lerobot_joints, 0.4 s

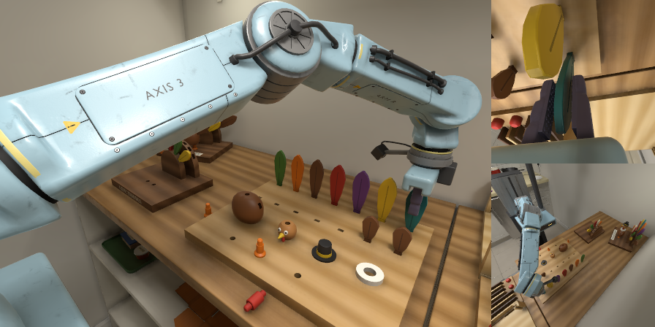R joints 7 68 -35 51 11 82 31, 710 -238 85, 0 0 -100, 100 0 0, 19. Torso joints 574. Base. Camera 144 -291 363, 69 62 -38, 66 -75 -1
{"j1.pos": 7.4, "j2.pos": 67.7, "j3.pos": -34.8, "j4.pos": 51.0, "j5.pos": 10.6, "j6.pos": 82.2, "j7.pos": 30.7, "grip.pos": 26, "t1.pos": 573.7, "forward.pos": 0.0, "left.pos": 0.0, "turn_left.pos": 0.0}

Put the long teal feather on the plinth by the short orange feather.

{"j1.pos": 7.3, "j2.pos": 67.9, "j3.pos": -34.9, "j4.pos": 51.0, "j5.pos": 10.9, "j6.pos": 81.9, "j7.pos": 30.8, "grip.pos": 0, "t1.pos": 573.4, "forward.pos": 0.0, "left.pos": 0.0, "turn_left.pos": 0.0}
